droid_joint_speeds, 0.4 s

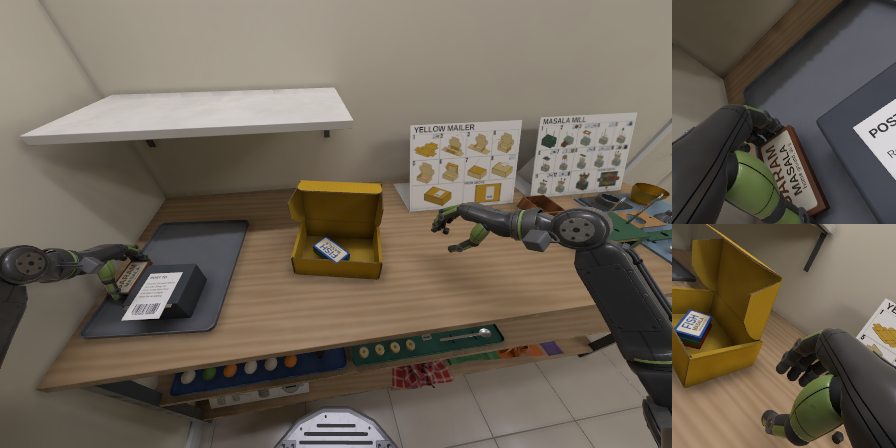R joints 18 53 0 112 83 -65 -6, 476 -261 151, 16 39 -91, 81 47 34, 42, tips 15 18 124, 22 75 125, 4 76 125, -12 75 122, -27 78 109. L joints -1 54 23 94 59 -71 -9, 440 535 43, 4 0 -100, -100 -3 -4, 95, tips 15 10 123, 21 -99 125, 4 -100 125, -13 -99 121, -27 -93 108. Torso joints 368. Base. Head 0 43. Camera 104 1 542, 73 0 -68, 0 -100 0

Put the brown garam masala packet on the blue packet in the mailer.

[0.00, 0.00, 0.00, 0.00, 0.00, 0.00, 0.00, 0.56, 0.000, 0.000, 0.000, 0.000, 0.000, 0.000, 0.000, 0.000, 0.000, 0.000, 0.000, 0.000, 0.000, 0.000, 0.000, 0.26, 0.23, -0.07, 0.22, 0.23, -0.36, 0.23, 0.16, 0.000, 0.000, 0.000, 0.000, 0.000, 0.000, 0.000, 0.000, 0.000, 0.000, 0.000, 0.000, 0.000, 0.000, 0.000, 0.000, 0.000, 0.000, 0.000, 0.00, 0.00]
